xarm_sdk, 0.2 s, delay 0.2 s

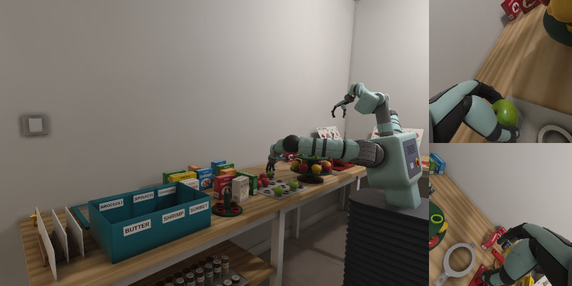R 454 -300 413, 0 0 -100, 100 0 0, 51, tips 12 7 104, 18 71 105, 4 71 105. L 667 141 36, 0 0 -100, -87 49 0, 45, tips 13 -9 104, 18 -65 105, 3 -67 105. Base. Camera -306 1463 479, 75 -64 -15, -65 -76 1
right.set_servo_cartesian([454.3, -299.6, 412.7, 179.9, 0.1, 90.2])
right.set_gripper_position(541)
right.move_thumb(12.4, 7.2, 104.3)
right.move_index(18.0, 71.3, 105.3)
right.move_middle(3.5, 70.9, 105.0)
left.set_servo_cartesian([666.8, 141.1, 35.8, 179.9, 0.0, -119.6])
left.set_gripper_position(473)
left.move_thumb(12.7, -8.7, 104.5)
left.move_index(17.7, -65.4, 105.2)
left.move_middle(3.3, -66.9, 105.0)
base.move(0.0, 0.0, 0.0)

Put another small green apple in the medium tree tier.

right.set_servo_cartesian([454.1, -299.6, 412.7, 179.9, 0.1, 90.2])
right.set_gripper_position(543)
right.move_thumb(12.5, 6.4, 104.3)
right.move_index(17.9, 71.5, 105.3)
right.move_middle(2.8, 71.0, 104.9)
left.set_servo_cartesian([666.7, 139.3, 76.0, 179.9, 0.0, -119.1])
left.set_gripper_position(317)
left.move_thumb(13.4, -20.0, 103.4)
left.move_index(17.0, -56.6, 104.3)
left.move_middle(3.5, -62.2, 104.3)
base.move(0.0, -0.1, 0.0)
